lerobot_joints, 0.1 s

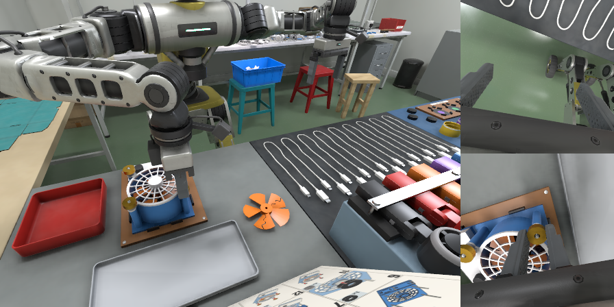R joints 88 44 -91 99 -92 88 157, 458 -193 894, 0 0 -100, 98 -20 0, 23. L joints 122 100 -105 132 -83 106 -146, 266 381 972, 0 0 -100, 0 -100 0, 110. Torso joints 368. Base. Camera 789 -259 1223, -70 38 -60, 47 88 0
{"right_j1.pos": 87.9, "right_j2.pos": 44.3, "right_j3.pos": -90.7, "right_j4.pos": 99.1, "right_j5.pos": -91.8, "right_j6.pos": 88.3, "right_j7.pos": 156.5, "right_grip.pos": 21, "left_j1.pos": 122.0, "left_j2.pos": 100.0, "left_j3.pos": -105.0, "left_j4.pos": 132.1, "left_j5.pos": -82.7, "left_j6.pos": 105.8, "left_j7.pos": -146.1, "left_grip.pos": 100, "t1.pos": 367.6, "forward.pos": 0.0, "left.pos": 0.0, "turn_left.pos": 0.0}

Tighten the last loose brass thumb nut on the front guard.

{"right_j1.pos": 88.9, "right_j2.pos": 44.3, "right_j3.pos": -92.1, "right_j4.pos": 99.1, "right_j5.pos": -91.1, "right_j6.pos": 87.5, "right_j7.pos": 169.5, "right_grip.pos": 0, "left_j1.pos": 122.0, "left_j2.pos": 100.0, "left_j3.pos": -105.0, "left_j4.pos": 132.1, "left_j5.pos": -82.7, "left_j6.pos": 105.8, "left_j7.pos": -146.1, "left_grip.pos": 100, "t1.pos": 367.9, "forward.pos": 0.1, "left.pos": 0.0, "turn_left.pos": 0.0}
